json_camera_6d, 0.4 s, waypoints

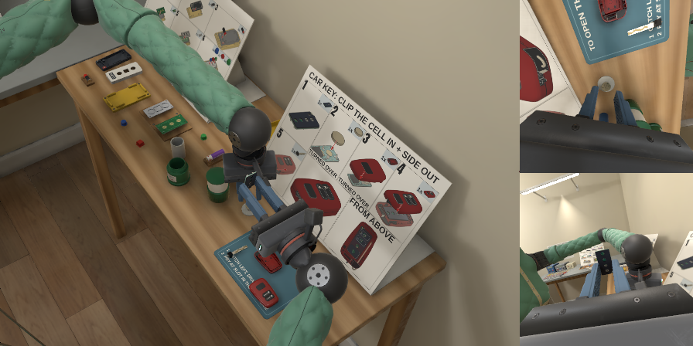R -14 27 1090, -57 -73 38, 81 -42 41, 22. L -23 49 1352, -1 65 76, -99 7 -8, 29. Base. Camera 1116, 1 -65 -76
{"right": {"position": [-0.014, 0.027, 1.090], "rotation": [0.144, -0.541, -0.828, 0.811, -0.415, 0.412], "gripper": 0.022}, "left": {"position": [-0.023, 0.049, 1.352], "rotation": [0.103, 0.756, -0.647, -0.995, 0.071, -0.076], "gripper": 0.029}, "base": [0.000, 0.000, 0.000]}

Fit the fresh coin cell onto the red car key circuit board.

{"right": {"position": [-0.014, 0.026, 1.090], "rotation": [0.143, -0.542, -0.828, 0.811, -0.416, 0.411], "gripper": 0.000}, "left": {"position": [-0.023, 0.071, 1.374], "rotation": [0.103, 0.755, -0.647, -0.995, 0.071, -0.076], "gripper": 0.029}, "base": [0.000, 0.000, 0.001]}
